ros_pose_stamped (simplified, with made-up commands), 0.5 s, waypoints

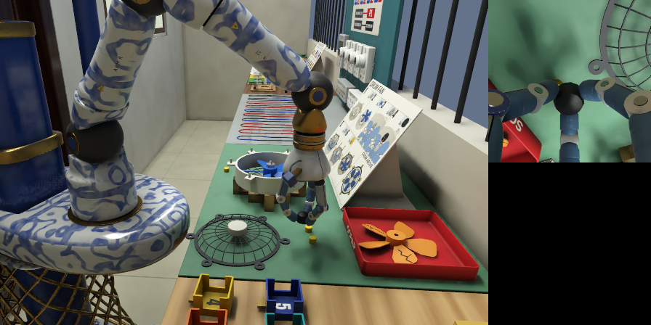R 492 86 876, 1 -1 -100, -79 61 -1, 22, tips 0 -19 146, 16 9 146, -17 9 147. Base. Camera 613 -569 1256, -33 87 -38, 93 36 1
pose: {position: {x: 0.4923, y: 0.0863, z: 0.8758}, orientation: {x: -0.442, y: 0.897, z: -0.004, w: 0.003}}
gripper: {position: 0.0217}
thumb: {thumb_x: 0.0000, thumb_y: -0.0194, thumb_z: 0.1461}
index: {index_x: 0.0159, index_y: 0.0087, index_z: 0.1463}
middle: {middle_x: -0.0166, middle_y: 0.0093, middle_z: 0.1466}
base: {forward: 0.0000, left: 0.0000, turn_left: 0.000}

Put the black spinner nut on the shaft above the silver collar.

pose: {position: {x: 0.4349, y: 0.1730, z: 0.9285}, orientation: {x: -0.684, y: 0.730, z: 0.001, w: -0.001}}
gripper: {position: 0.0070}
thumb: {thumb_x: 0.0000, thumb_y: -0.0114, thumb_z: 0.1430}
index: {index_x: 0.0049, index_y: 0.0026, index_z: 0.1413}
middle: {middle_x: -0.0053, middle_y: 0.0030, middle_z: 0.1413}
base: {forward: 0.0001, left: 0.0000, turn_left: 0.000}
